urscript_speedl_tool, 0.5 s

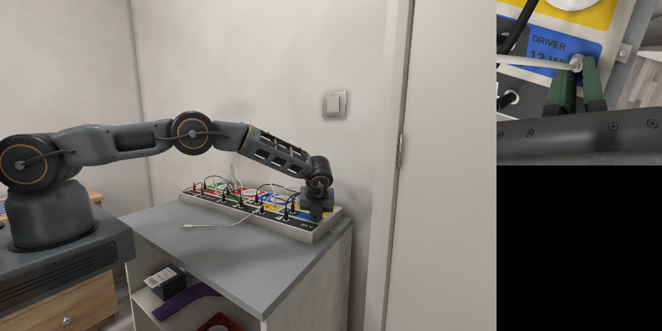R 209 298 701, 14 84 52, 96 1 -28, 12. Base. Camera 1140, -1 18 98, 100 3 0

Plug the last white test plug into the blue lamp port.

speedl(in_tool([0.000, 0.001, -0.013, 0.00, 0.00, 0.00]), a=5)
rq_move(196)
set_base([0.000, 0.000, -0.002])
